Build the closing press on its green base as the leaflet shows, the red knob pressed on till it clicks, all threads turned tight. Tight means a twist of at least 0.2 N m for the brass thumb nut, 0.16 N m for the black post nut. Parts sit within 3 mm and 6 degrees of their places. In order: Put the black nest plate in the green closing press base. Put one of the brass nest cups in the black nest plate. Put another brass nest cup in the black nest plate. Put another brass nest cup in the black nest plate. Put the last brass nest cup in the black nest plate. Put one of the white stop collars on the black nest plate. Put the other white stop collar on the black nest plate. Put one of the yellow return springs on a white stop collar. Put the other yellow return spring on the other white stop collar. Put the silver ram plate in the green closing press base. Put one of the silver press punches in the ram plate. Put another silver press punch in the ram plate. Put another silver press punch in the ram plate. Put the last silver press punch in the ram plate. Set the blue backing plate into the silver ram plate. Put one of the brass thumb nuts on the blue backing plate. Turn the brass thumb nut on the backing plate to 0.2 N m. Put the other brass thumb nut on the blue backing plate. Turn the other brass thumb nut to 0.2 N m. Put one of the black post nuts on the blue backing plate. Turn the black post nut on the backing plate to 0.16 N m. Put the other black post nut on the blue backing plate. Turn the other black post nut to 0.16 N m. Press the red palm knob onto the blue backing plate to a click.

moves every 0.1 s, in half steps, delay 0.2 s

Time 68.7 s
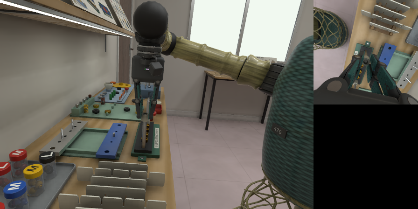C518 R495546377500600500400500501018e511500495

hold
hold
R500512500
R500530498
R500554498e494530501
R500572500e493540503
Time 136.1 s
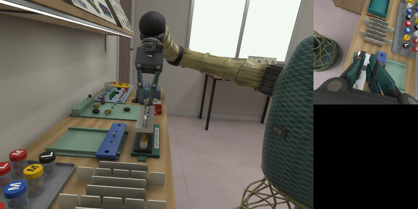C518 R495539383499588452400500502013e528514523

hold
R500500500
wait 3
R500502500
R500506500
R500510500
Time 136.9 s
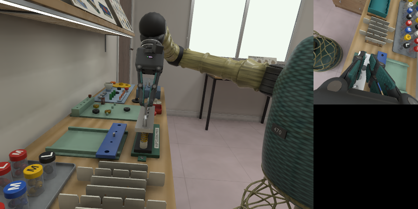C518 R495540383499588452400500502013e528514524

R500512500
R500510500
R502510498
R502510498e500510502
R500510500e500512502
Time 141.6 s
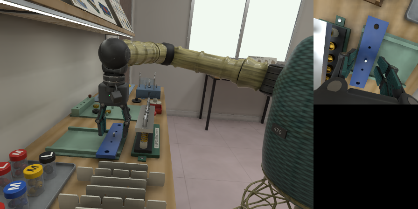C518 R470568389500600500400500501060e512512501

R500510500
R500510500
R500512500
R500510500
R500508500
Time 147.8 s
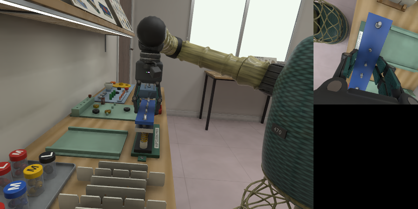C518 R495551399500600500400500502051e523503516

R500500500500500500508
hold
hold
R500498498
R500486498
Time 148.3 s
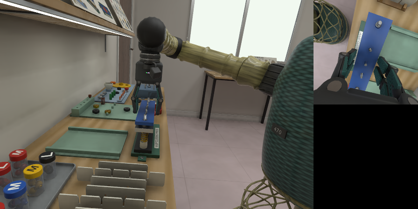C518 R495551399500600500400500502060e523503516

R500472502
R490458513e507488505
R474450526500500498474e511490510
R452466547e517494519
R437488565500500502500e524508530
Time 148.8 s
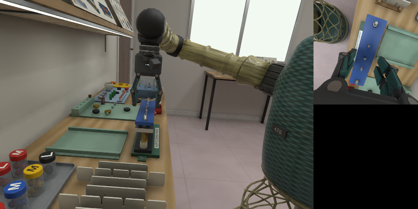C518 R491542404501600500400501502048e525500517

R432518576501500506500e528526541
R431542582500500510500e533532546
R435556583500500512500e537536548
R441564584502500514500e539536547
R439566582502500514500e538534542
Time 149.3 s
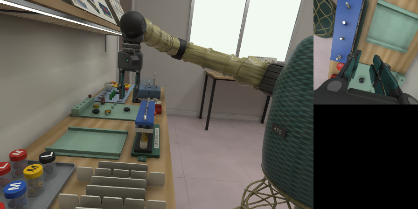C518 R472551425494600500400494502034e533507528

R437562579500500510500e533532535
R434550573500500500500e515528519
R436536563501500492500e496520499
R449522543502500488500
R468510525500500488500
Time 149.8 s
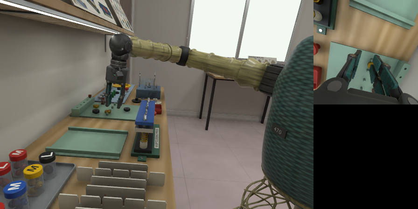C518 R455564445494600500400494502034e539515535

R482504511499500492500
R491504505501500496500
R498502500502500498500
hold
R500498498
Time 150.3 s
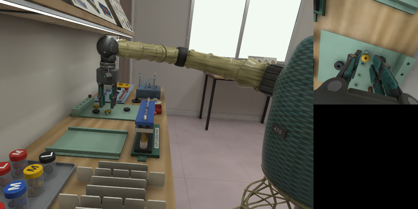C518 R451566448500600500400500502034e536515533

hold
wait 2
R500508500
R500520500
R500526500
R500526500e500518502
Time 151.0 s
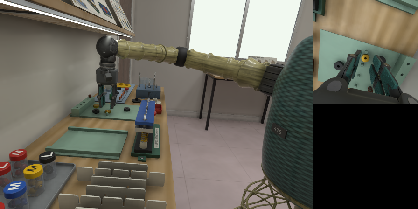C518 R451567448500600500400500502034e536516532

R500520500e498514500
R500514500
hold
hold
R500498500500500500484
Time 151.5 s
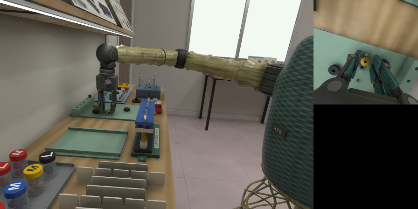C518 R451573448500600500400500502034e536518533

hold
hold
hold
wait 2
R502486498
R505472497500500502500
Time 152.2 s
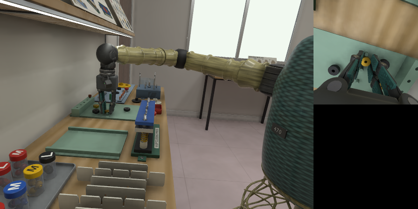C518 R451572449500600500400500502022e536518533

R520462487501500508500
R538460476500500514500
R559454457500500516500e522488517
R576448441500500512500e511488508
R578440427502500500500
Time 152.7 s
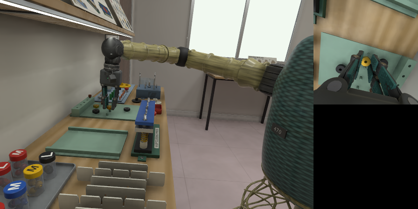C518 R457564445492600500400492502022e540514536

R575432423500500490500
R573432418500500486500e467462463
R575434421500500486500e466462458
R575444421500500488500e468462459
R576456425500498490500e470470461
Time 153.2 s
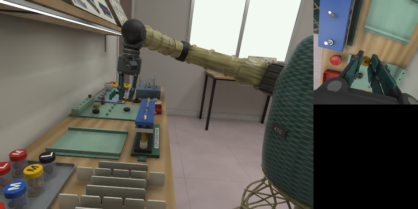C518 R480545423495600501400495502022e535505529

R564482441e478484472
R547506457499500496500e484496483
R528516476
R512512490
R503506496
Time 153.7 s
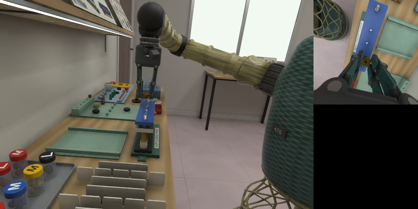C518 R495541409499600501400499502022e529500522

R500502500
hold
hold
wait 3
R500502498
R500506498
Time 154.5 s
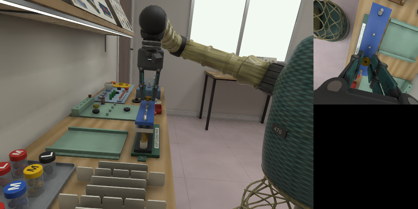C518 R495542408500600500400500502022e529501522

R500510498
R500510500
R500510500
R500510498
R500508498
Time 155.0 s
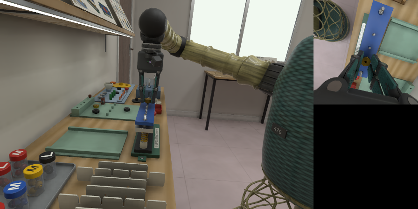C518 R495545408500600500400500502022e529502522

hold
hold
R500498500500500500510
R500500500500500500505
hold
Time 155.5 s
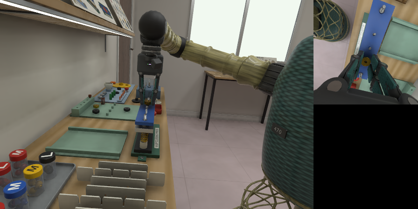C518 R495546408500600500400500502028e529502523

hold
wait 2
R500504498
R496504499
R488502500
R488500486e488506488
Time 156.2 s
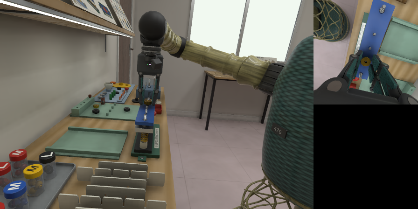C518 R495547408500600500400500502028e529502522

R493500467
R502500464
R515500480
R521500507
R513500532
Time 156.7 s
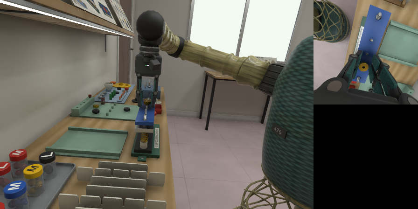C518 R495547403501600501400501502028e526501518

R507500546e530514539
R507500550e530518539
R496500536
R483500516
R481500491
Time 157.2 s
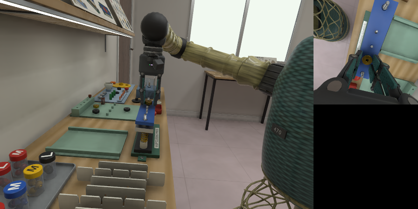C518 R496547413499600500400499502028e532504527

R489500468
R491500454
R492500448e467496463
R502500460
R515500482
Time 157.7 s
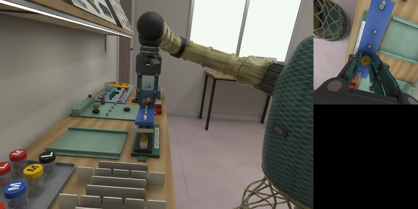C518 R494547405501600501400501501029e527502520

R521500507
R514498530
R507500546e530514539
R507500550
R496500538
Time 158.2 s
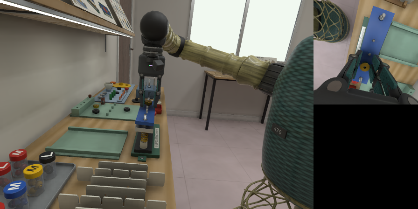C518 R496547407499600500400499501029e530503523

R483500516
R481500491
R489500466e474500474
R491500452
R491500450
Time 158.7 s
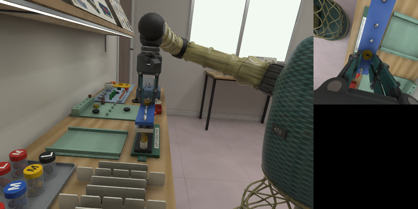C518 R494547412500600500400500501030e530503524

R502500462
R515500480
R519500507
R513498532e523512532
R507500548e530516539
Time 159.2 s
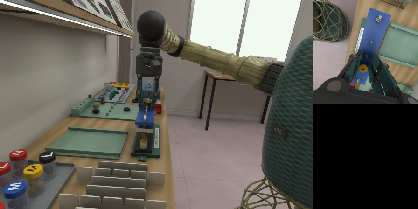C518 R496547404500600500400500502029e527501519

R507500550e532512539
R496498536
R483498516
R481500491
R489500466
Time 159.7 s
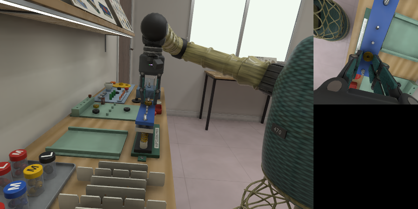C518 R495546413500600500400500502028e533504527

R491502454e469494465
R491500450e467498463
R502500462
R515500480
R521500507
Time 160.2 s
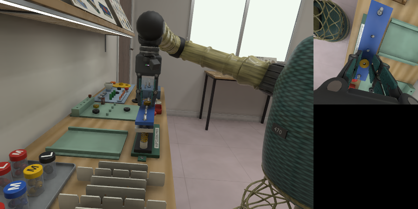C518 R495547404501600501400501502028e526502518

R513500532
R507500533
hold
R506500503
hold
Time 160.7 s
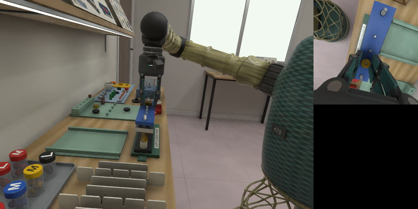C518 R497547408499600500400499502029e530502523

hold
R504500513e506510511
R505500531e520514527
R497500534
R483500518500500498500
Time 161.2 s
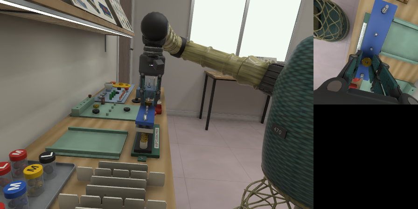C518 R496547411499600500400499502029e532503526

R479500489
R489500466
R493500454e469496465
R491500450e467498463
R502500462
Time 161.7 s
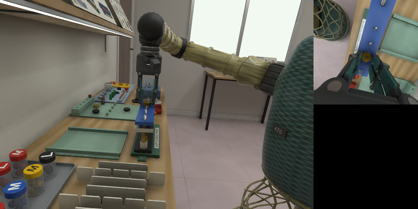C518 R494547408501600500400501501029e528503522

R515500480
R519500507
R513498532
R507500546e530512539
R507500550e532518541
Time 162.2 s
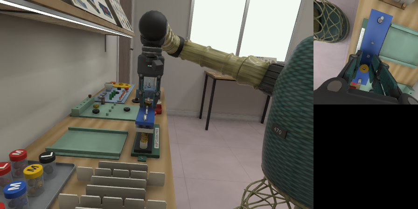C518 R496547406499600500400499501029e528502521

R496500538
R483500518
R481500491
R487500468
R489500452
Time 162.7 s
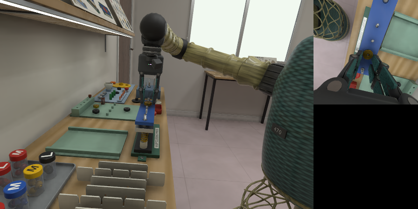C518 R495547413500600500400500501030e532504526

R490500448e466494458
R498500459
R512500476
R516500502
R512500530
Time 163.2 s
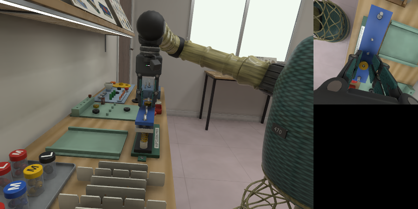C518 R495547403501600500400501502028e526502518

R509500548e532514541
R508500554e534516542
R496502540
R483500520
R481500493
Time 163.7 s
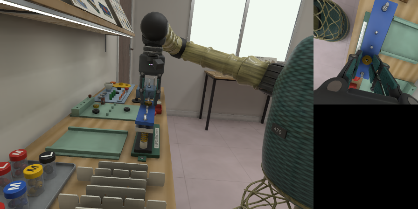C518 R496546412499600499400499501028e533504527

R487500466
R487500451e467494463
R488500446e466498460
R498502457
R512500476
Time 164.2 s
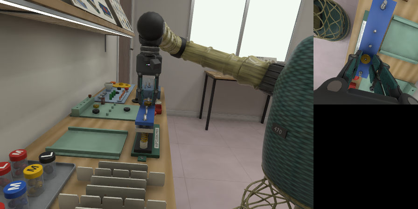C518 R495547407502600501400502501030e527503520

R516500500
R512500530
R509500548e534512544
R508500554e534514542
R502500541e524510528
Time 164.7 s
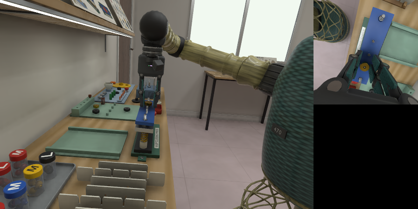C518 R496547406499600499400499501029e530503523

R495500519
R493500493502494498500
R495500467502482498503
R497500465502460500500e474502474
R498500484500436500500e486512488
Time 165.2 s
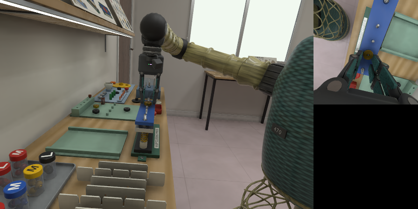C518 R495547410500600500400500495030e530503524

R500500498500444500500e496510499
R502498502500476500484
hold
R500500498500500500500
hold
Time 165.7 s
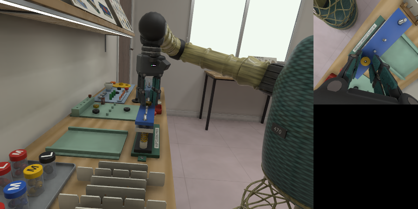C518 R495547408500600500408500461023e529505523

hold
hold
R500500500500514500500
R500500500500530500500
R498500498500536500500e502496502
R498500500500536500500
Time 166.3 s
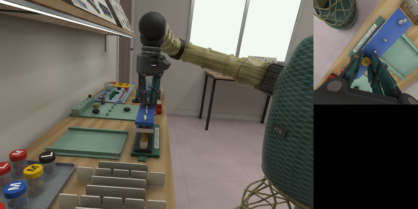C518 R496547408500600500404500470023e529504523

R498500500500534500500
R498500500500534502500e502496500
R498500500500522502500
hold
hold
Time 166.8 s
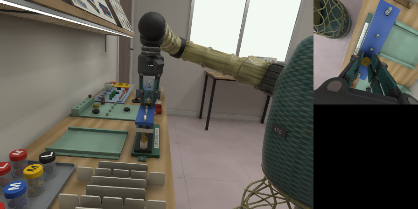C518 R495547408500600500400500496022e529503523

R498500500500504500510
hold
hold
hold
R502496498
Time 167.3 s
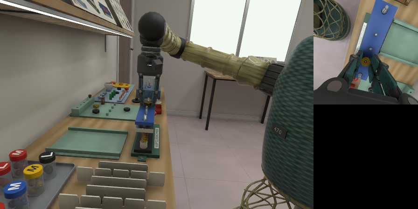C518 R495547408501600500400501498032e529503523

R500486500
R495476503
R483468516
R467468531e511496510
R445488552502500502500e515510519
